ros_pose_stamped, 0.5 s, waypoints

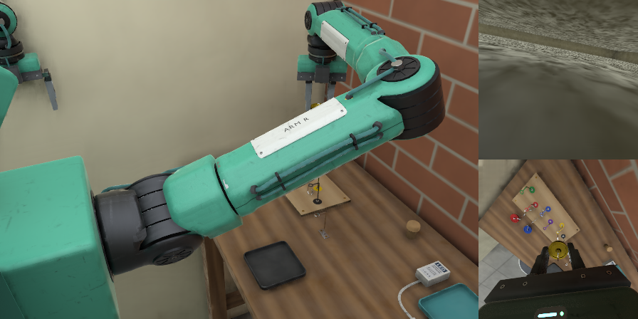R 365 -705 256, -1 0 -100, -50 -87 0, 38. L 576 -48 292, 0 0 -100, 0 -100 0, 110. Camera -412 -194 709, 78 -30 -55, -38 -93 -3
right_pose: {position: {x: 0.3650, y: -0.7054, z: 0.2559}, orientation: {x: 0.966, y: -0.259, z: -0.004, w: 0.000}}
right_gripper: {position: 0.0383}
left_pose: {position: {x: 0.5758, y: -0.0477, z: 0.2925}, orientation: {x: -1.000, y: 0.000, z: 0.001, w: 0.001}}
left_gripper: {position: 0.1100}

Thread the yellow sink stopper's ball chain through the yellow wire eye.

right_pose: {position: {x: 0.3626, y: -0.6915, z: 0.2538}, orientation: {x: 0.980, y: -0.200, z: -0.005, w: 0.000}}
right_gripper: {position: 0.0324}
left_pose: {position: {x: 0.5759, y: -0.0478, z: 0.2924}, orientation: {x: -1.000, y: 0.000, z: 0.000, w: 0.000}}
